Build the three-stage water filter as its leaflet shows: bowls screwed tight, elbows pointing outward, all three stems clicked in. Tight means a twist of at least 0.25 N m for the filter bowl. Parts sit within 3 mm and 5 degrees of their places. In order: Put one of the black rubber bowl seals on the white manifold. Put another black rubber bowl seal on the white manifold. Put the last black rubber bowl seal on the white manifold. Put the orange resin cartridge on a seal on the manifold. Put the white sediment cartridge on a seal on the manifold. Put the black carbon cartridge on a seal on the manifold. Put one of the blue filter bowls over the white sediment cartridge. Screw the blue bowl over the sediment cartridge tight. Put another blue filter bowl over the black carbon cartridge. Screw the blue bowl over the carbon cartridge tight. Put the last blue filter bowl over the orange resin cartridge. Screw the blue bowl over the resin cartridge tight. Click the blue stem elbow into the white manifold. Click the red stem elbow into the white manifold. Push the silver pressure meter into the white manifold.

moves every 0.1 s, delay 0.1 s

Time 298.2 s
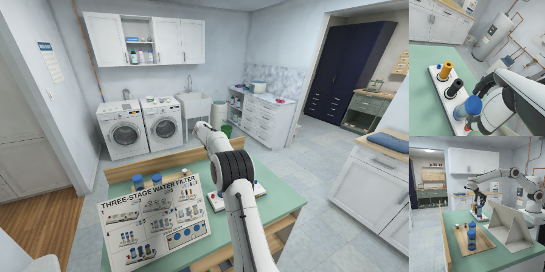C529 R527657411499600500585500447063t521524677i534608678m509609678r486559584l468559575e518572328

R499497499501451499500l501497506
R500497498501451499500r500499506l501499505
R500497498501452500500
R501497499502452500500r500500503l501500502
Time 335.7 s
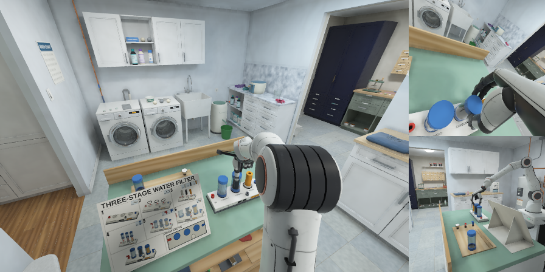C529 R548658419499600499539501592049t520530677i534600678m509600678r486561580l469559573e533547295

R498501498500521499500
R498501498499526499500
R498501498498536499500t505517497i498490498
R498502498499544499500
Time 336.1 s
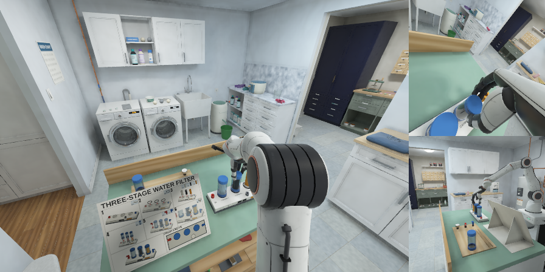C529 R548658419499600500570501572049t520530677i535600678m509600678r486561580l469559573e530549300

R498502499499546499500
R497502499498546499500
R497502499498546499500
R498502499498544500500
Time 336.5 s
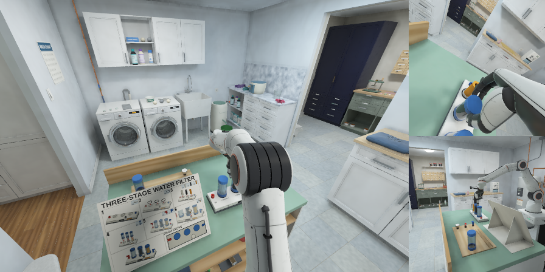C529 R548658419500600501598500519049t521530677i534601678m509600678r486561580l469559573e526556311

R498502499498543500500
R498502500498542500500
R498502500499539500500
R499502500499532501500
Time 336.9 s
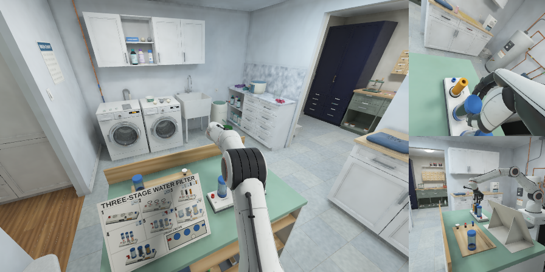C529 R547658419501600500589499455049t522530677i534601678m509600678r486561580l469559573e525572328

R499502499499527501500
R500502499499526501500
R500502500500521501500t501510499i499493499m500495499
R500501500500510501500t500502500i500499500m500499500
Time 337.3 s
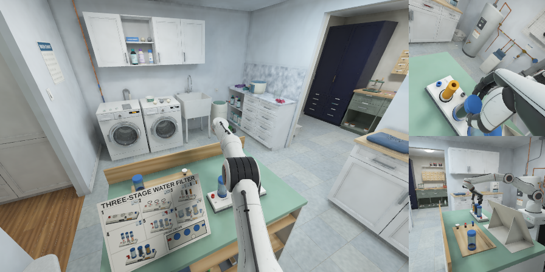C529 R547658419501600500558499419049t522530677i534601678m509600678r486561580l469559573e528589340

R501500500500502501500t500499500i500501500m500501500
R501498500500498501500t501499500i500501500m500501500
R501497499500493500500t501498500i500502500m500502500
R501497499500484500500t501497500i500502500m500502500
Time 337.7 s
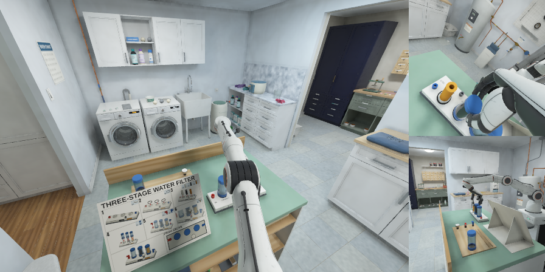C529 R547658419500600500555500417052t522529677i534603679m509602678r486561580l469559573e528591341

R500497499501476500500t500494500i500506500m500507500r500499502l501498503
R499498498501473500500t499496500i500504500r500499505l501497504
R499497498501467500500t499499500m500504500r501496507l501498508
R500497499501462500500r500498508l500500505
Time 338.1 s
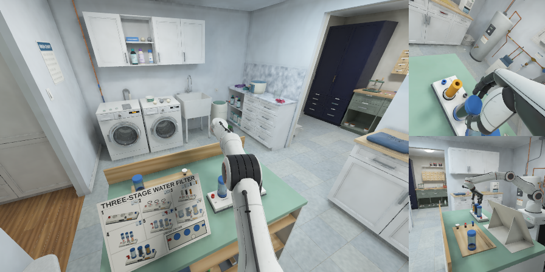C529 R547657419500600499579500438063t522524677i534608679m509608678r486559582l469557575e526579334

R500496499501459500500r500500505l501500503
R500497499501457500500r500501505l500500502
R500497498501455500500r500500503l500500502
R500497498502455500500r500500503l500500502
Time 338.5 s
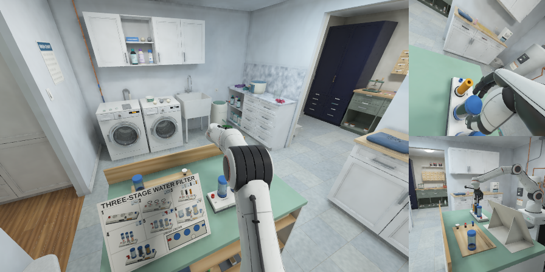C529 R547657419500600499600500495063t521525677i534608679m509609678r486558590l469556581e525562318

R501496498502454500500r500499502l501500502
R501497498502454500500
R501498499502453500500l501499502
R501498499502462501500
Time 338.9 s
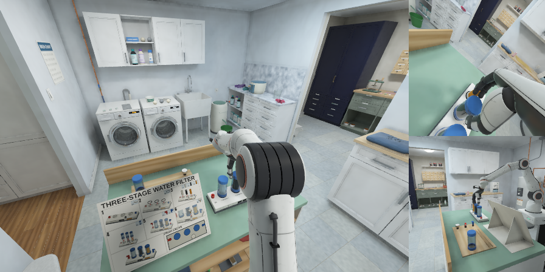C529 R547657419500600498574501567063t521525677i534608679m509609678r486557594l470556583e531549299

R501497499502473501500
R501497498501479501500
R502498498501480500500
R502499499501481500500
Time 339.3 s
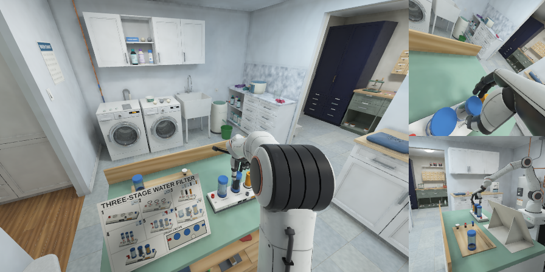C529 R547657419500600499544501590063t521525677i534608679m509609678r486557594l470555584e533547295

R502499499501481501500
R502499499501483501500
R502499499501483501500
R501499499500483501500
